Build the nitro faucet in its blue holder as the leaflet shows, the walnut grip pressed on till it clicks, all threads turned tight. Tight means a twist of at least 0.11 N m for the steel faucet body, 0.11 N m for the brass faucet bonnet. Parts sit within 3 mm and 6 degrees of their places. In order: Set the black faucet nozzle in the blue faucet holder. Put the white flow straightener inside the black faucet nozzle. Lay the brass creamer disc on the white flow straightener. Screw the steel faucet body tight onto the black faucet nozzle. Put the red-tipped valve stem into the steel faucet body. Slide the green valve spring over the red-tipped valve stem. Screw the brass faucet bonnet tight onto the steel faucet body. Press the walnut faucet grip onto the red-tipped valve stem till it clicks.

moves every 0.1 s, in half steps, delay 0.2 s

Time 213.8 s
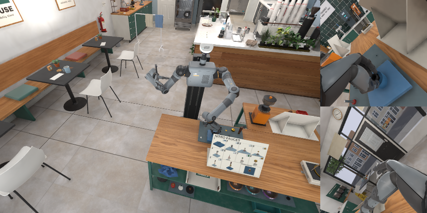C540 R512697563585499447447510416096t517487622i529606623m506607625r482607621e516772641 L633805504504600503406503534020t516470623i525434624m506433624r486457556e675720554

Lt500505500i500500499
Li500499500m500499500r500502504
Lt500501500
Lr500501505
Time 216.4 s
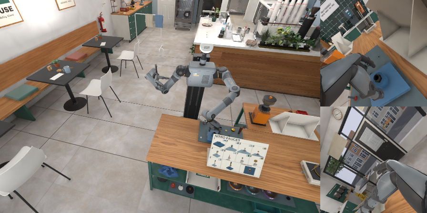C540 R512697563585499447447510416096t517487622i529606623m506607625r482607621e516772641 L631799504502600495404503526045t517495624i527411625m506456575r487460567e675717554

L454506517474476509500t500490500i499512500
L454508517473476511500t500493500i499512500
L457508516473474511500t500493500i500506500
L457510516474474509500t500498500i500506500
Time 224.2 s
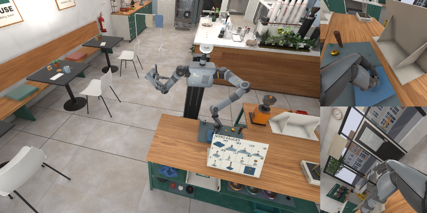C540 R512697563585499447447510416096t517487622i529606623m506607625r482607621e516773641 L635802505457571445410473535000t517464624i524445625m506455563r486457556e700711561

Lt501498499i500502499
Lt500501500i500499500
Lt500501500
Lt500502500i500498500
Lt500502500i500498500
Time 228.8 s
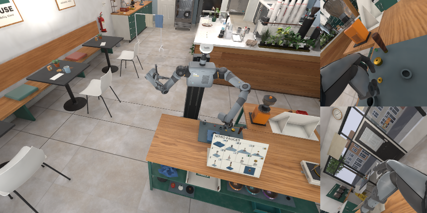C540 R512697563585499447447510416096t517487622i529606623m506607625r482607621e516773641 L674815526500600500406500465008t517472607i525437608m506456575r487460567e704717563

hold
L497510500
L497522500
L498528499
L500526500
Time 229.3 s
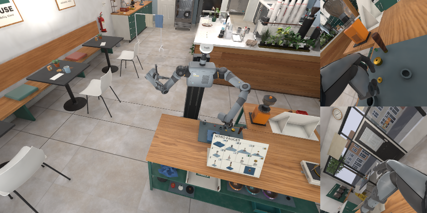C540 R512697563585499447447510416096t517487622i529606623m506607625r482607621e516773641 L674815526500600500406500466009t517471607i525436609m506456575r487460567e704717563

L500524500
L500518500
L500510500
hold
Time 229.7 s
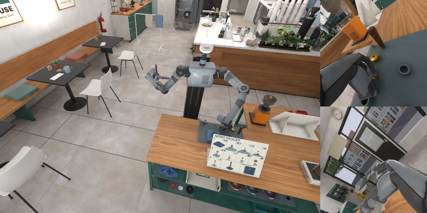C540 R512697563585499447447510416096t517487622i529606623m506607625r482607621e516773641 L674821526500600500406500466009t517471607i525436609m506456575r487460567e702721562

hold
Lt500498500i500503500
Lt500496500i500505500
hold
Lt500497500i500505500
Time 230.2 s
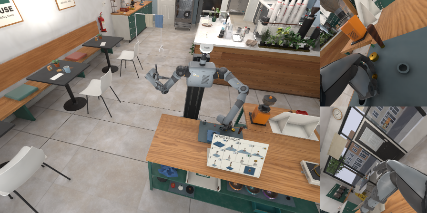C540 R512697563585499447447510416096t517487622i529606623m506607625r482607621e516773641 L674822526500600500406500466008t517471607i525437609m506456575r487460567e701722562

Lt500501500i500503500
Li500502498r500500499
Lt501498498i500503497m500500497r500500497
Li500502498
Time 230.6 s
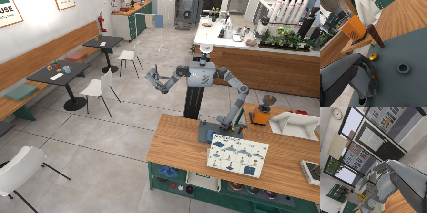C540 R512697563585499447447510416096t517487622i529606623m506607625r482607621e516773641 L674822526500600500406500466004t517469608i525442609m506456575r487460567e701722562

Lt501495498i500503499m500500497r500500497
Lt500495499m500500497r500500497
Lm500500497r500500497
L500498500500502500500m500500497r500500497e497494498
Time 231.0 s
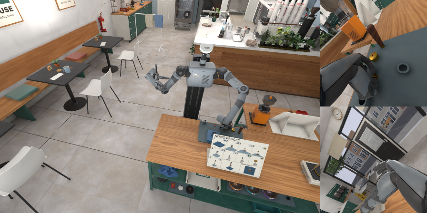C540 R512697563585499447447510416096t517487622i529606623m506607625r482607621e516773641 L674822526500600500406500466004t518470607i525442608m506456572r487460563e701722562

L500486500500506500500e501486498
L494474498500510500500m500500497r500499498e507478500
L481464489500516500500e496476495
L463456479500524500500
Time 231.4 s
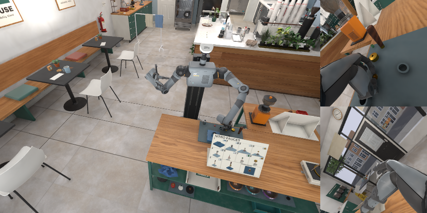C540 R512697563585499447447510416096t517487622i529606623m506607625r482607621e516773641 L673821526500600500405500469003t517469608i525442609m506456568r487460560e702719562

L441454469500528500500
L429456462501528498500
L421458457500528500500
L419460455500528500500
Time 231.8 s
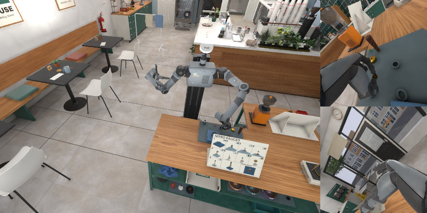C540 R512697563585499447447510416096t517487622i529606623m506607625r482607621e516773641 L666812522500600500401500484003t517469608i525442609m506456566r487459559e698715560

L421462457500528500500
L424462459500528500500
L435468464500528500500
L446474472500528500500
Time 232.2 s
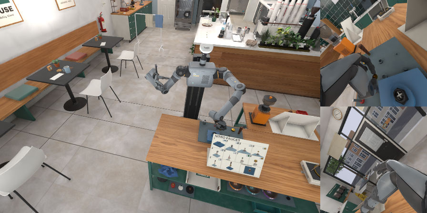C540 R512697563585499447447510416096t517487622i529606623m506607625r482607621e516773641 L648803512500600500400500505003t517469608i525442609m506456566r487459559e686712556

L462482481497530500500
L478490487497528500500
L490494493500516500500
hold
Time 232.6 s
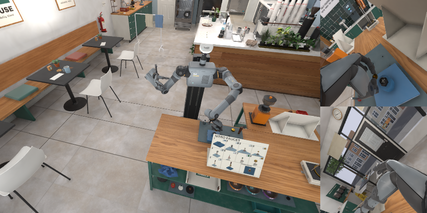C540 R512697563585499447447510416096t517487622i529606623m506607625r482607621e516773641 L636798505500600500404500527003t517469608i525442609m506456566r487459559e678710554

hold
hold
hold
hold
hold
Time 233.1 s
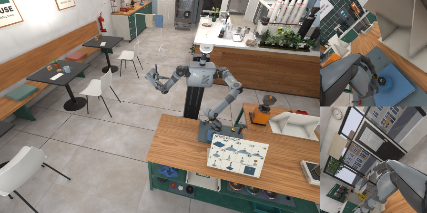C540 R512697563585499447447510416096t517487622i529606623m506607625r482607621e516773641 L635797504500600500406500534003t517469608i525442609m506456566r487459559e678709554

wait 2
L502510501
L502520501
L500530500
L501532498
L501526498
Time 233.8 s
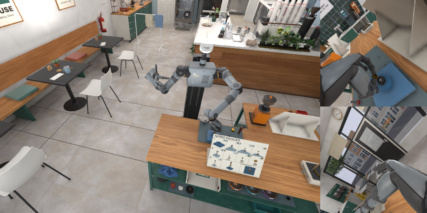C540 R512697563585499447447510416096t517487622i529606623m506607625r482607621e516773641 L635799505500600500406500534003t517469608i525442609m506456566r487459559e678710554

L500518500
L502508501
Lt501497498i500503499m500499499r500499499
Lt500499500i500501500m500499500r500499500
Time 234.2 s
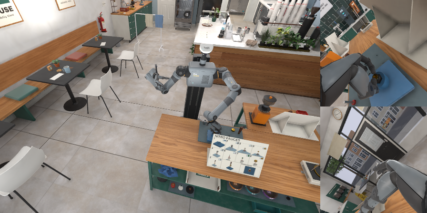C540 R512697563585499447447510416096t517487622i529606623m506607625r482607621e516773641 L635805505500600500406500534003t517469608i525442609m506456566r487459559e676714554

Lt500501500i500499500m500501500r500501500
Lt500502500m500501501r500501501
Lt500503500i500497500
Li500495500m500500504r500500504
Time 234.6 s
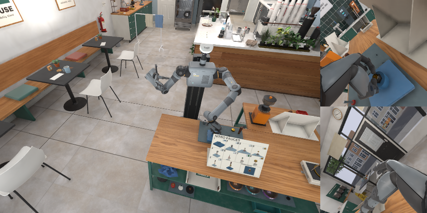C540 R512697563585499447447510416096t517487622i529606623m506607625r482607621e516773641 L635805505500600500406500534004t517469608i525441609m506456566r487458558e676714554

L500500500m500500506r500501505
Lm500500506r500501506
L500498500m500500505
L500490500
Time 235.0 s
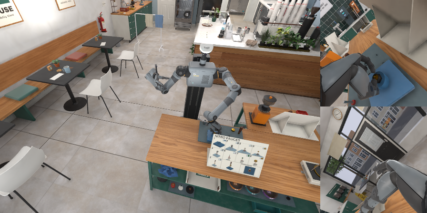C540 R512697563585499447447510416096t517487622i529606623m506607625r482607621e516773641 L635805505500600500406500534008t517472608i525437609m506457570r487459562e676714554

L500482500m500499502r500500501
L500480500
L500482500
L500490500
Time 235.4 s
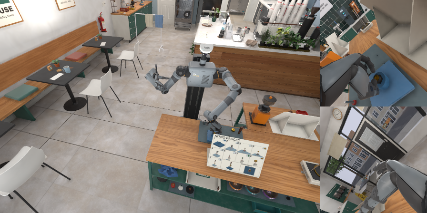C540 R512697563585499447447510416096t517487622i529606623m506607625r482607621e516773641 L635803505500600500406500534009t517472608i525436609m506457575r487460566e677713554

hold
hold
Lt500500501i500498502
Lt500506507i501490510m500499511
Lt500520515i502475516m500488532
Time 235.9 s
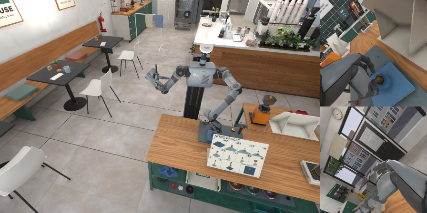C540 R512697563585499447447510416096t517487622i529606623m506607625r482607621e516773641 L635801504500600500406500534009t517472608i525436609m506456575r487460566e677711554

Lt500532513i503467511m500458545
Lt500532506i503472503m500446536
Lt500521500i501486499m500453515
Li501494498m500474501
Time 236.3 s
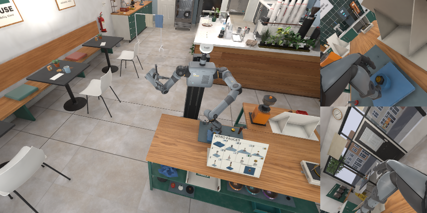C540 R512697563585499447447510416096t517487622i529606623m506607625r482607621e516773641 L635801504500600500406500534049t517492622i528410625m506442610r487460566e677711554

hold
hold
hold
L495500514500486500500t500489501i500503500m500506500
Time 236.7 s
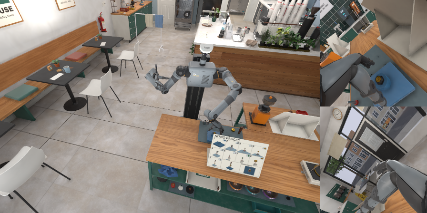C540 R512697563585499447447510416096t517487622i529606623m506607625r482607621e516773641 L635801504500600500406500534096t517512622i529397625m506394625r487460566e677711554

L492500529499470502500t500484501i499508500m500512500
L490502539500464500500t500485501i499509499m500512500
L485502546500464500500t500487500i499507498m500512500
L483502549500464500500t500486500i499507499m500512500
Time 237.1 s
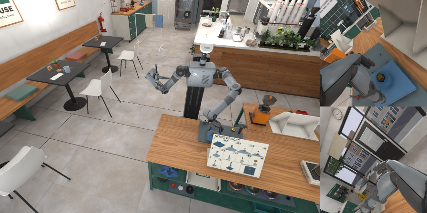C540 R512697563585499447447510416096t517487622i529606623m506607625r482607621e516773641 L634801507500600500403500523084t517502623i528403626m506400624r487460566e676712554

L484502550500466500500t500494500i499511500m500512500
L486502549502466501500t500495500i499512500m500511500
L486502549502464501500t500497500i499505500m500505500
L486502549500464500500i500504500m500504500
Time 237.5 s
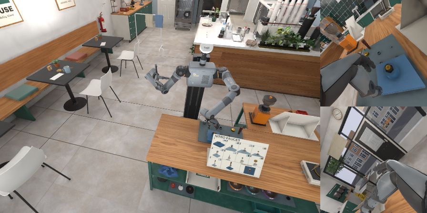C540 R512697563585499447447510416096t517487622i529606623m506607625r482607621e516773641 L631801518500600499400500496055t517487624i527415625m506416624r487460566e674715554

L484502550500466500500t500501500i500501500m500501500
L484502550502466501500t500496500i500504500m500503500r500499499
L486502549502464501500t500499500i500501500m500501500r500500501e502508501
L486504549500464500500t500494500i500503500m500503500r500500499e500498500
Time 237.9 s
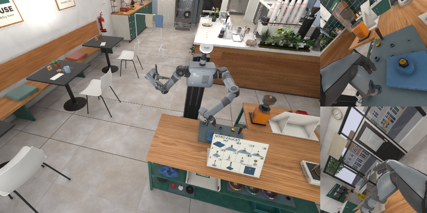C540 R512697563585499447447510416096t517487622i529606623m506607625r482607621e516773641 L627802529500600499405500469046t517485624i526422625m506422624r487460566e674719554

L486502549500466500500t500501500i500499500m500499500r500500501e504502501
L486502549502466501500t500501500i500499500m500499500
L485502546502464501500
L488502538500464500500
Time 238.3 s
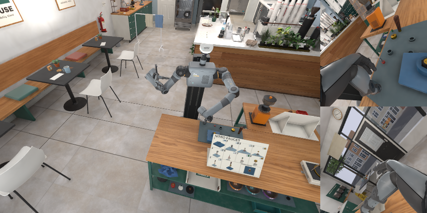C540 R512697563585499447447510416096t517487622i529606623m506607625r482607621e516773641 L624802540500600499416500445041t517481624i526424625m506424624r487460566e675720554

L493502527500468500500
L496500512502480501500
hold
hold
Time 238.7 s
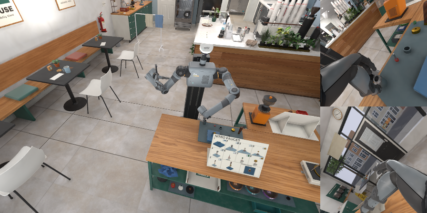C540 R512697563585499447447510416096t517487622i529606623m506607625r482607621e516773641 L622802548501600499434500425044t517483624i526423625m506423624r487460567e677723555

hold
hold
L503512502
L503522502
L503526500
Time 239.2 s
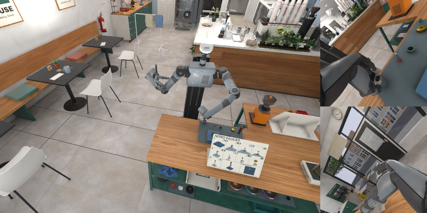C540 R512697563585499447447510416096t517487622i529606623m506607625r482607621e516773641 L621802548500600500436500423044t517483624i526423625m506423624r487460567e678724555

L503526500
L502524501
L500518500
L500510500
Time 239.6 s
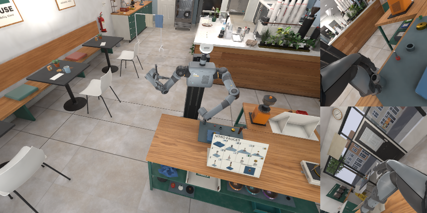C540 R512697563585499447447510416096t517487622i529606623m506607625r482607621e516773641 L622808549500600500436500423044t517483624i526423625m506423624r487460567e677726556

hold
hold
Lt500497500i500503500m500503500
Lt500492500i499508500m500508500
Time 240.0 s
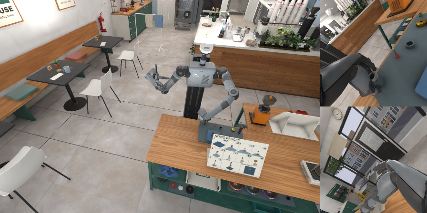C540 R512697563585499447447510416096t517487622i529606623m506607625r482607621e516773641 L622810549500600500436500423044t517483624i526423625m506423624r487460567e677728556

Lt500488500i499512500m500512500
Lt500497500i500501500m500501500
Lt501494498i500501499m500501499r500500498
Lt501489497i500504498m500503498r500500497
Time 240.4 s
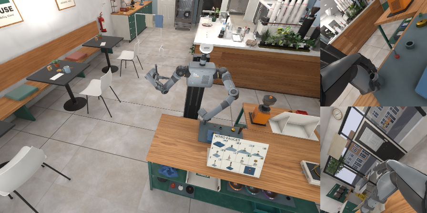C540 R512697563585499447447510416096t517487622i529606623m506607625r482607621e516773641 L622810549500600500436500423027t517475624i525432625m506432625r487460567e677728556

Lt501486497i500506499m500506498r500500497
Lt501489498r500500497
Lt501490498i499507499m500505499r500500497
Lt501493498i500506499m500504499r500500497
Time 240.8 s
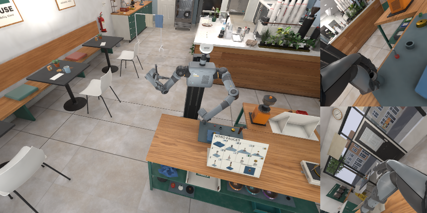C540 R512697563585499447447510416096t517487622i529606623m506607625r482607621e516773641 L622810549500600500436500423024t517472623i526431624m506432624r487460564e677728556

Lr500500497
L500498500m500503499r500500497
L500490500500506500500
L501480498500512500500t501490498m500504499r500499498
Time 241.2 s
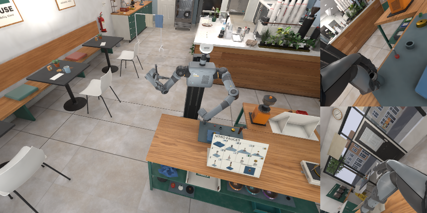C540 R512697563585499447447510416096t517487622i529606623m506607625r482607621e516773641 L622810549500600500436500423024t517473623i525432624m506433624r487460560e677728556

L502474494498522499500i500506499
L502474490500532500500r500499499
L502478487500536500500t501489498i499507499r500499499
L504482483500538500500t501488497i499508498m500505498r500499499
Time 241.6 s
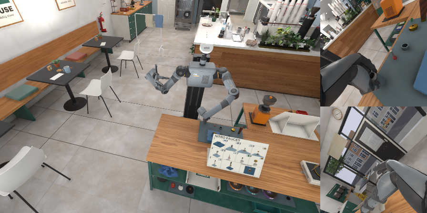C540 R512697563585499447447510416096t517487622i529606623m506607625r482607621e516773641 L622806548500600500426500432024t517473623i525431625m506432624r487459557e676725555

L504484483500538500500t501486496m500506498
L505486482500536500500r500499500
L505486482500536500500
L507486480498536499500
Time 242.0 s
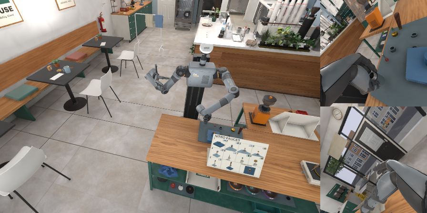C540 R512697563585499447447510416096t517487622i529606623m506607625r482607621e516773641 L623803544500600500410500456024t517472623i525432625m506433624r486458556e674720554

L507488480498536499500
L507488480500536500500
L507490480501536498500
L507490480501536498500
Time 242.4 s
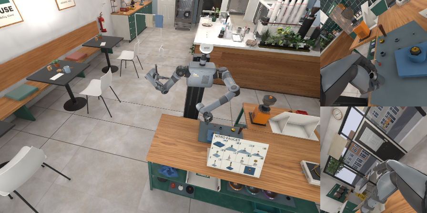C540 R512697563585499447447510416096t517487622i529606623m506607625r482607621e516773641 L624800540500600500402500483024t517472623i525432625m506433624r486457557e674715554

L505490479500536500500
L505490479500536500500
L508488479498536499500
L507490480500536500500
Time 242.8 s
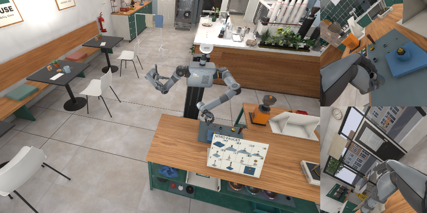C540 R512697563585499447447510416096t517487622i529606623m506607625r482607621e516773641 L626799535500600500401500511024t517472623i525432625m506433624r486457557e675711554

L505490479500538500500
L505490479500536500500
L507490480500536500500
L507490480500536500500
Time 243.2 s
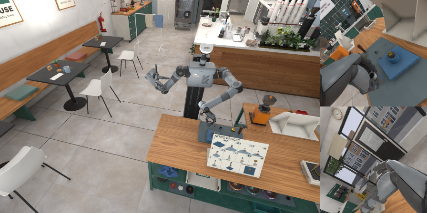C540 R512697563585499447447510416096t517487622i529606623m506607625r482607621e516773641 L627797530500600500408500538024t517472623i525432625m506433624r486457557e677706554

L507490480500536500500
L508490479498536499500
L507490480500536500500
L505490479500536500500
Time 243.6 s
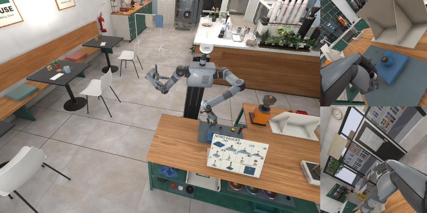C540 R512697563585499447447510416096t517487622i529606623m506607625r482607621e516773641 L629795525500600500424500565024t517472623i525432625m506433624r486457557e683700556

L506488477500536500500
L507490480500536500500
L507490480500536500500
L507490480500536500500
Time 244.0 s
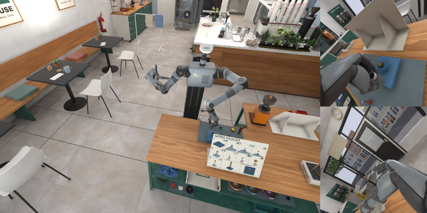C540 R512697563585499447447510416096t517487622i529606623m506607625r482607621e516773641 L630793521500600500442500582024t517472623i525432625m506433624r486457557e687697557

L508490479500536500500
L507490480500536500500
L507490480499536502500
L507490480499536502500
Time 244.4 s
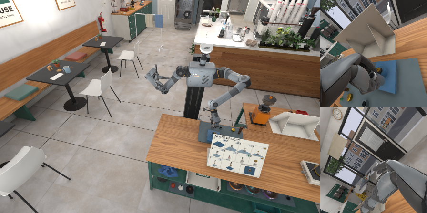C540 R512697563585499447447510416096t517487622i529606623m506607625r482607621e516773641 L631792516500600500467500595024t517472623i525432625m506433624r486457557e694695560

L508490479500538500500
L508490479500538500500e520488514
L508492479500536500500
L506492477500536500500t503487497
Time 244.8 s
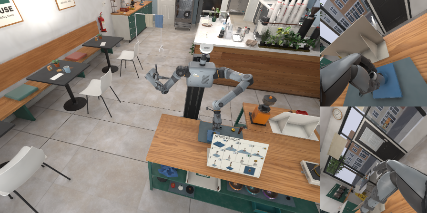C540 R512697563585499447447510416096t517487622i529606623m506607625r482607621e516773641 L632790511500600500496500600024t517472623i525432625m506433624r486457557e700693563

L505494479500536500500
L508496479498536499500
L507504483500536500500
L504508488500534500500
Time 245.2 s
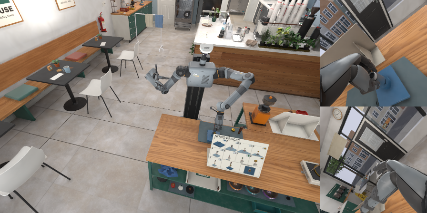C540 R512697563585499447447510416096t517487622i529606623m506607625r482607621e516773641 L634789506500600500524500597024t518472623i525432625m506433624r486457557e704691566

L502506494499520502500
L501500498499506502500
Lt500487496
hold
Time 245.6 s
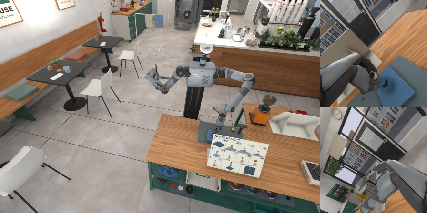C540 R512697563585499447447510416096t517487622i529606623m506607625r482607621e516773641 L634791504500600500542500591024t518472623i525432625m506433624r486457557e706693567

hold
hold
hold
hold
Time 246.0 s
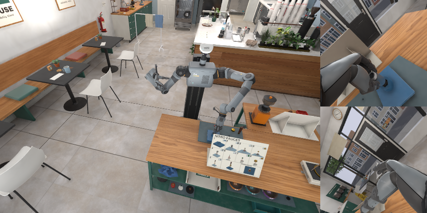C540 R512697563585499447447510416096t517487622i529606623m506607625r482607621e516773641 L634791504500600500542500591024t517473623i525432625m506433624r486457557e706693567

hold
L499506504498500496500
L497514508495500494500
L497514505495500494500
L499510502
L500506500
